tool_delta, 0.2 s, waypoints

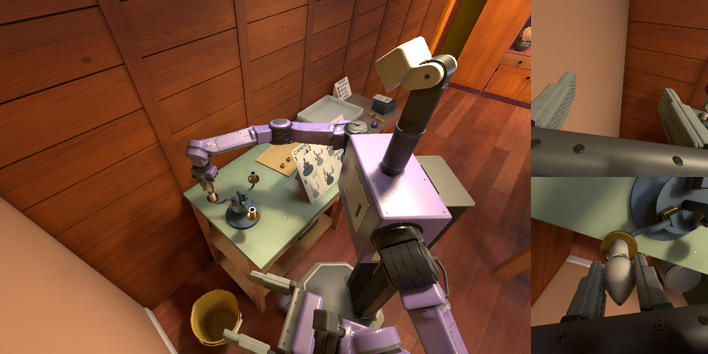R -272 792 701, 2 100 0, 97 -2 -26, 34. L -52 455 132, -93 7 35, 36 13 93, 94. Base. Camera 1001, -3 72 69, 100 4 0

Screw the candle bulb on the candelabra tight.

R500498501500499550496 L500500500
